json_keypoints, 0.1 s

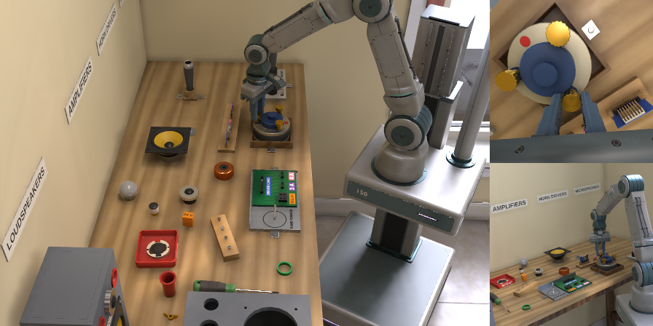R 154 -439 85, -1 0 -100, 99 -11 -1, 24. Base. Camera 1470 295 1153, -66 -39 -64, -51 86 0
{"arm": {"points": [155.2, -438.3, 204.9, 132.8, -436.2, 85.0, 176.1, -441.1, 84.8]}, "base": [0.0, 0.0, 0.000]}

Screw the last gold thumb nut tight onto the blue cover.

{"arm": {"points": [155.3, -438.0, 205.8, 146.5, -434.0, 85.7, 163.4, -444.9, 85.8]}, "base": [0.1, 0.0, 0.000]}
